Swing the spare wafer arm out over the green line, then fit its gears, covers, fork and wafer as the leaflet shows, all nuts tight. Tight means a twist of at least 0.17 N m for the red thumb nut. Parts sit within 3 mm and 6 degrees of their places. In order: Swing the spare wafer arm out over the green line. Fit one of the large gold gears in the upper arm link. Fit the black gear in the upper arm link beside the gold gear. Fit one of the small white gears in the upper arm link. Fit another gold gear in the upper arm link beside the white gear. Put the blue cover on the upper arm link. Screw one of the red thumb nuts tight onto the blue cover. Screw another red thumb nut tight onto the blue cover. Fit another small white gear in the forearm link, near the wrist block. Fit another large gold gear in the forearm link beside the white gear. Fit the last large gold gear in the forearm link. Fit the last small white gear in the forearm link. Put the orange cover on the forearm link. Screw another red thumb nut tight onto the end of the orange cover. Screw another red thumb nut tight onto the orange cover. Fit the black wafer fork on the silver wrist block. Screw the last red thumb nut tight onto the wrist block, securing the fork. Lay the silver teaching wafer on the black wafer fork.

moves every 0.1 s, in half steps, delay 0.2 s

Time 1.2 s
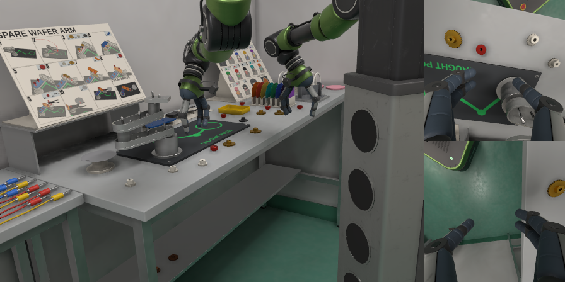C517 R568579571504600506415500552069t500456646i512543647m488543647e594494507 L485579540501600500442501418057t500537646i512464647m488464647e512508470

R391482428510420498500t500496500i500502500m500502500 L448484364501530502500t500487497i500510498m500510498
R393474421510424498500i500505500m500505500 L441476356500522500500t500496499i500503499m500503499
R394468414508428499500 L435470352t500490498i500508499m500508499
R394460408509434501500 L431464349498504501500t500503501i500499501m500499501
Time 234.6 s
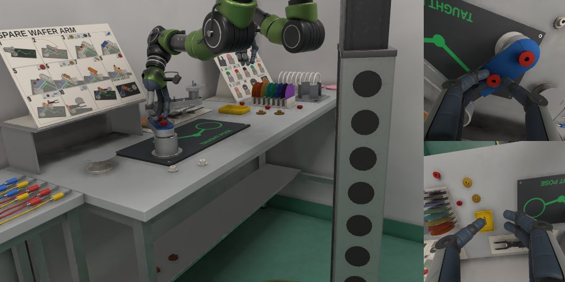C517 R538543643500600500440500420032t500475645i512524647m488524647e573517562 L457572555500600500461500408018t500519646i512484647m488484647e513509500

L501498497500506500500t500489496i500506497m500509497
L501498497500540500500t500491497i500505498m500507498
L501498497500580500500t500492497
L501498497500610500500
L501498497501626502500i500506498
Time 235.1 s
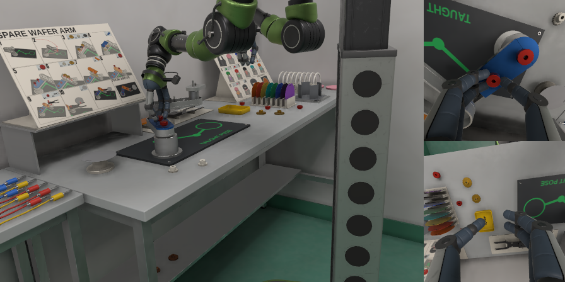C517 R537543643500600500440500420032t500475645i512524647m488524647e573517562 L457572555501600500446501416016t500517645i512484646m488485647e515510498

L501498497501630502500t500491497i500507498m500508498
L501498497501634502500t500490496i500508497m500509497
L501498497501634502500t500489496
L501498497501634502500
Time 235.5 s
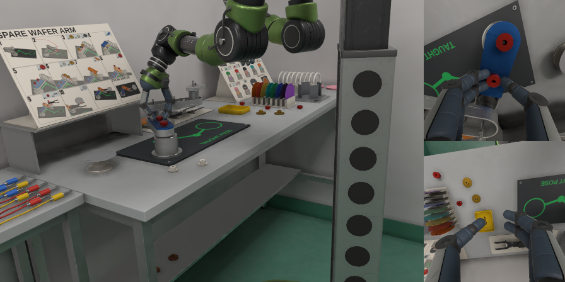C517 R538543643500600499440500420032t500475645i512524647m488524647e573517562 L457572555502600500405502469015t500517645i512484646m488485647e522514489

L501498497501632504500
L501498497501626504500
L499498498503592503500
L499498498503554503500
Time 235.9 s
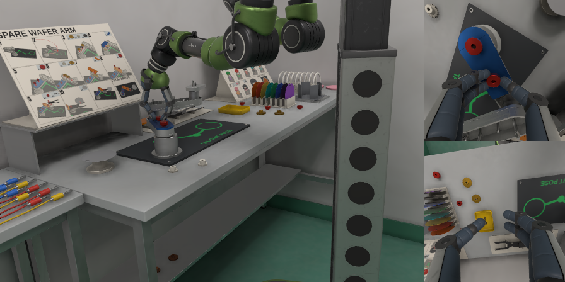C517 R538543643500600499440500420032t500475645i512524647m488524647e573517562 L457572555501600498408502540015t500517645i512484646m488485647e526517480

hold
hold
hold
hold
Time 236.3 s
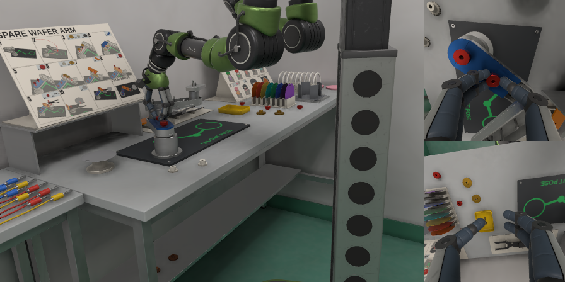C517 R538543643500600500440500420032t500475645i512524647m488524647e573517562 L457572555500600499420500560015t500517645i512484646m488484647e527517478

L499498496500496500500t500492497i500506498m500507497
L499498496502486499500t500497499i500502499m500503499
L499498496502452499500t500501500i500499500m500499500
L500498496502416499500t500502500i500498500m500499500
L500498496500388500500t500503500i500497500m500498500
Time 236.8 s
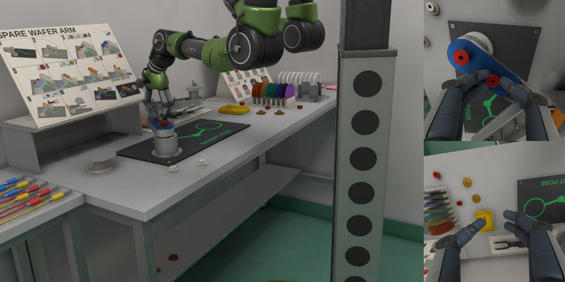C517 R538543643500600500440500420032t500475645i512524647m488524647e573517562 L457572555500600500418500557017t500517645i512483646m488483647e527517478

L501498497501376502500
L500498500501372502500i500499500
L499498498501370502500m500498500
L499498498499368503500
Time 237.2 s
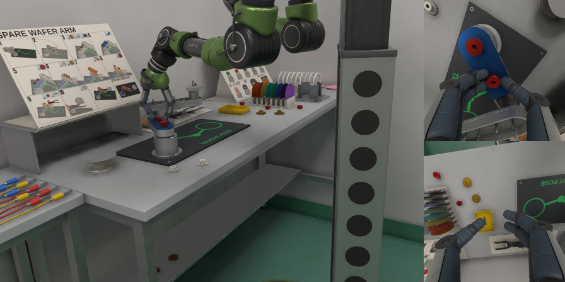C517 R537543642500600500440500420032t500475645i512524647m488524647e573517562 L457572554501600500400501504022t500520645i512480646m488481647e524516484

L501496497498368501500m500499499
L501496497498370501500
L501496497498376501500t500501500
L500498496497410499500
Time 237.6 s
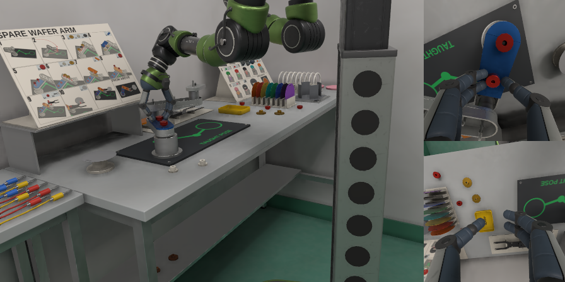C517 R538543643500600500440500420032t500475645i512524647m488524647e573517562 L457572555500600501422501437023t500520645i512480646m488480647e518512494

L500498496497448499500
hold
hold
hold
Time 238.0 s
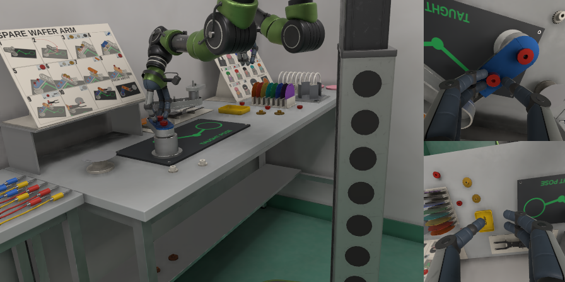C517 R537543643500600500440500420032t500475645i512524647m488524647e573517562 L457572554500600500459500409024t500521645i512480646m488480646e514509500

hold
Lt500496500i500504500m500503500
Lt500495500i500505500m500504500
Li500500501m500504500
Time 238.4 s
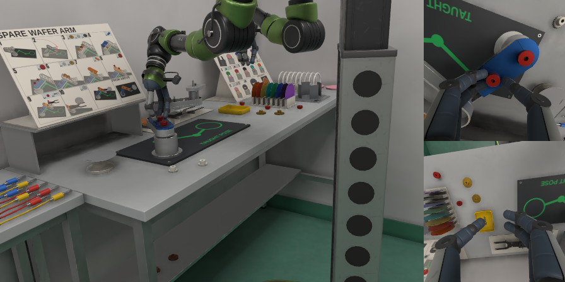C517 R538543643500600500440500420032t500475645i512524647m488524647e573517562 L457572554500600500461500408023t500521645i512481647m488480646e513509500

Lt500501500i500499500m500504500
Lt500501500m500504500
Lt500499500i500503499m500499500
Lt500494498i500506498m500502499
Lt500492497i500507498m500504498
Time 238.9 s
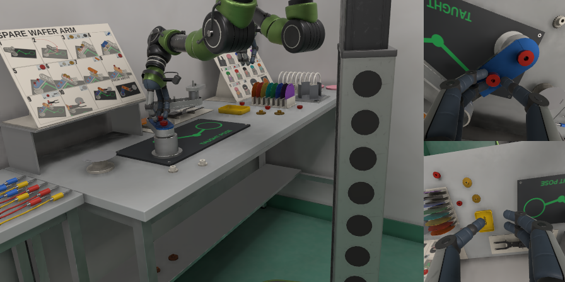C517 R538543643500600500440500420032t500475645i512524647m488524647e573517562 L457572554500600500461500408018t500518646i512481647m488483646e513509500

L501498497500506500500t500494498
L502498499503540501500t500494498
L502498499501578502500t500493498i500508498m500505499
L502498499501610502500
L502498499501626502500m500504499
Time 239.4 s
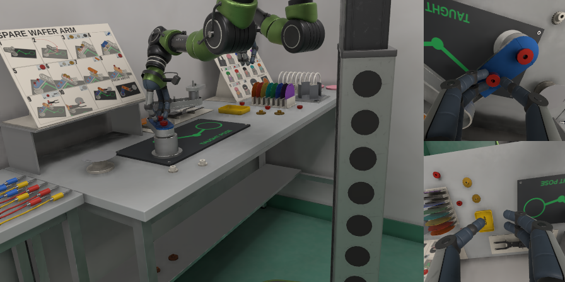C517 R537543643500600499440500420032t500475645i512524647m488524647e573517562 L457572554500600500446500416016t500517645i512482647m488485646e515510498

L502498499499630503500t500492497
L501498497499632503500t500490496i500508497m500505498
L501498497499632503500i500509497m500506498
L501498497501634502500
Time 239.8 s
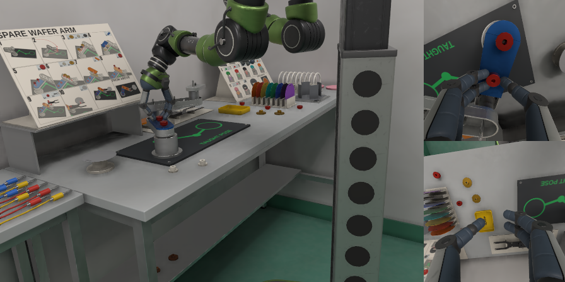C517 R538543642500600500440500420032t500475645i512524647m488524647e573517562 L457572555501600500405501469016t500517645i512483647m488485646e522514488

L502498499501634504500
L499496498503626503500
L499496498503592503500
L497496499503552503500
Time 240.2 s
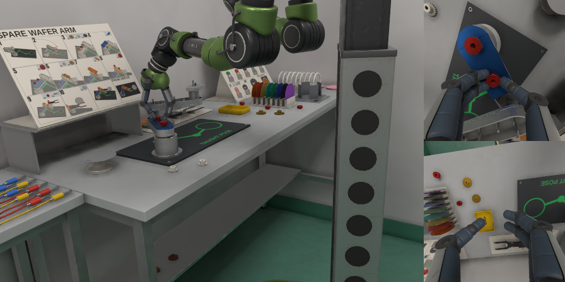C517 R538543643500600499440500420032t500475645i512524647m488524647e573517562 L457572555501600499408501540015t500517645i512483647m488485646e526517480

hold
hold
hold
hold
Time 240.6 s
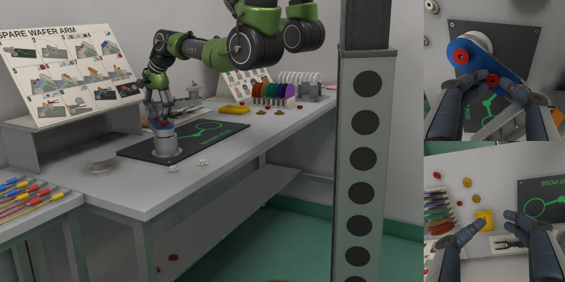C517 R538543643500600500440500420032t500475645i512524647m488524647e573517562 L457572555499600500420499560015t500516645i512483647m488485646e527517478

L501498497500500500500
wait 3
L500498496502496499500t500492497i500508497m500506498
L500498496502486499500t500497499i500503499m500502499
L500498494501454497500t500501500i500499500m500499500
L500498494501418497500t500502500i500498500m500498500
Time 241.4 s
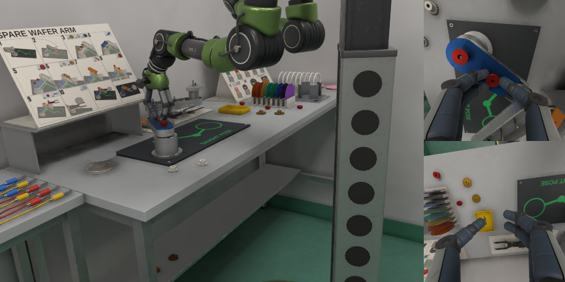C517 R538543643500600500440500420032t500475645i512524647m488524647e573517562 L457572555499600500420499559015t500516645i512482647m488485646e527517478

L500498494499390498500t500502500i500498500m500498500
L500498496500376500500
L499496498501370502500
L500496500501368502500
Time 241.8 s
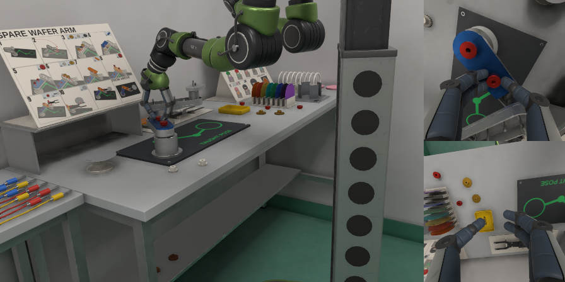C517 R537543642500600500440500420032t500475645i512524647m488524647e573517562 L457572555501600501402501521021t500520645i512481647m488482646e525516482

L500496500499368503500
L499498498498370501500t500499500
L501498497498370501500
L501498497500376500500
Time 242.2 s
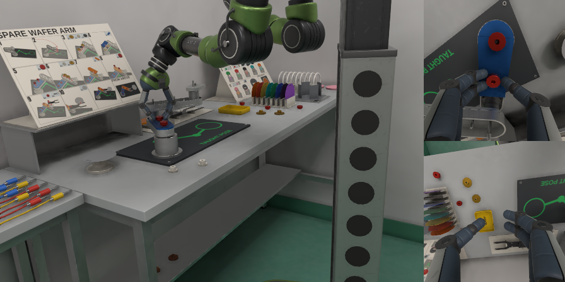C517 R538543642500600500440500420032t500475645i512524647m488524647e573517562 L457572555500600501412501452021t500520645i512480647m488482646e520513492

L501496497498410501500
L500496496497448499500
hold
hold
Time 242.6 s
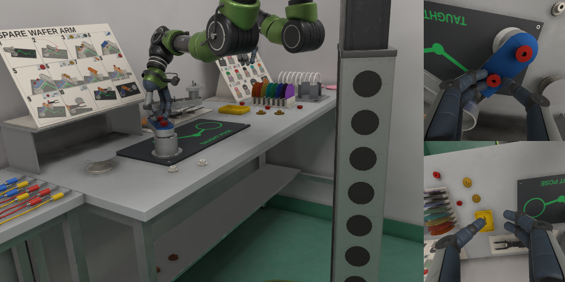C517 R537543643500600500440500420032t500475645i512524647m488524647e573517562 L457572555499600501456501410021t500519645i512480647m488482646e514509499

hold
hold
Lt500497500i500505500m500504500
Lt500496500
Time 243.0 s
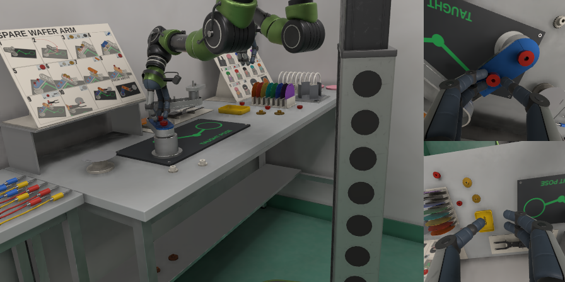C517 R538543642500600500440500420032t500475645i512524647m488524647e573517562 L457572554500600500461500408021t500519645i512480647m488482646e513509500

Lt500498500i500506500m500504500
Li500502499m500501499
Lt500494498i500505498m500504499
Lt500490496i500508497m500507498
L501500497500506500500t500489496i500508497m500507498
L502500499500540500500t500489496i500510497m500508497
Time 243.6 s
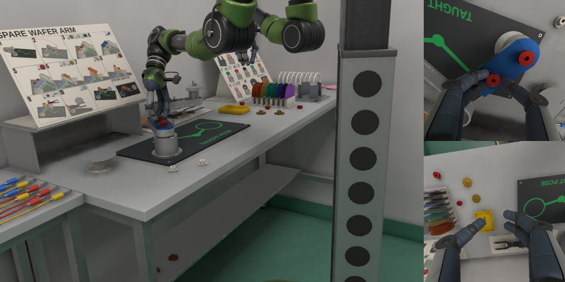C517 R538543643500600500440500420032t500475645i512524647m488524647e573517562 L457572554500600500461500408016t500517645i512483647m488484647e513509500

L502500499501580502500
L502500499501610502500
L502498499501626502500i500509497
L502498499501630502500
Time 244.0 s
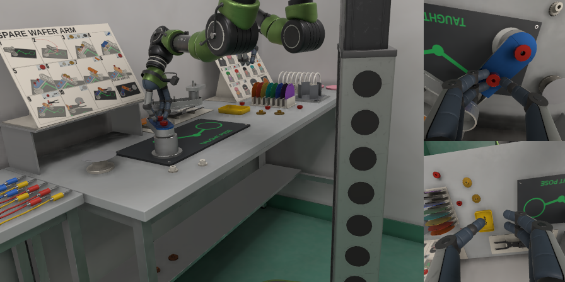C517 R537543643500600500440500420032t500475645i512524647m488524647e573517562 L457572555500600501434501425015t500517645i512483647m488485646e517511496

L502500499501632502500
L502500499501634502500
L502500499501634504500
L501500497501634504500
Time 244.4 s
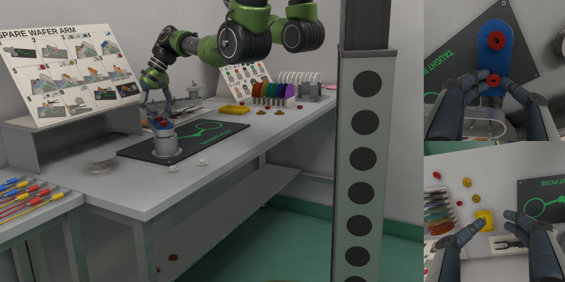C517 R538543642500600500440500420032t500475645i512524647m488524647e573517562 L457572555501600500401501487015t500517645i512483647m488485646e523515486

L501500497501626504500
L499498498503592503500
L499498498503554503500
hold
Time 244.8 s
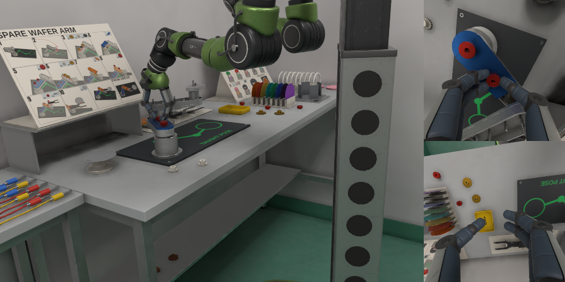C517 R538543643500600499440500420032t500475645i512524647m488524647e573517562 L457572555501600500415501552015t500517645i512483647m488485646e526517479

hold
hold
hold
L499500496500496500500t500493497i500507497m500506498
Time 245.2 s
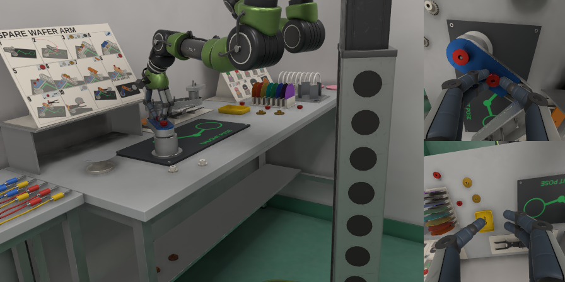C517 R538543643500600500440500420032t500475645i512524647m488524647e573517562 L457572555500600501420499560015t500516645i512483647m488485646e527517478

L500500496500486500500t500498499i500502499m500502499
L500500496500452500500t500501500i500499500m500499500
L500500496499416498500t500502500i500498500m500498500
L500500496499388498500t500502500i500497500m500498500
L500498496500376500500
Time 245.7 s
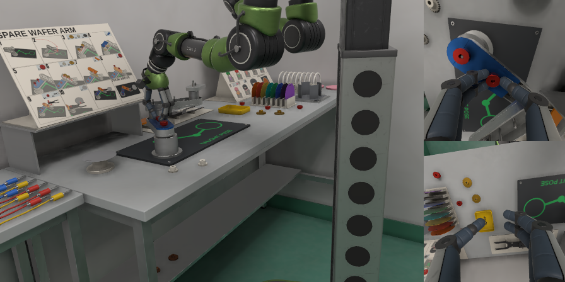C517 R538543643500600500440500420032t500475645i512524647m488524647e573517562 L457572555500600501413500550018t500518645i512482647m488483646e527517479

L499496498501372502500
L499496498501370502500
L499496498499370503500
L501498497498368501500
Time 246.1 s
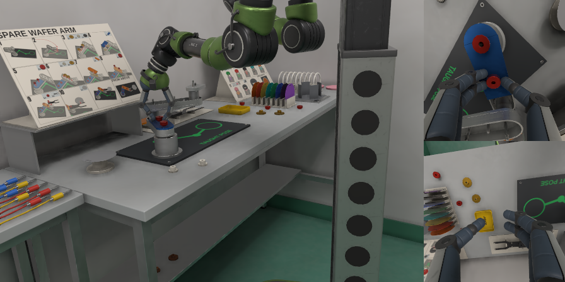C517 R537543642500600500440500420032t500475645i512524647m488524647e573517562 L457572554501600501401501486022t500520645i512480647m488481646e523515487

L502498499498370501500
L502498499497376499500t500501500
L501496497497410499500m500499500
L500496496497448499500
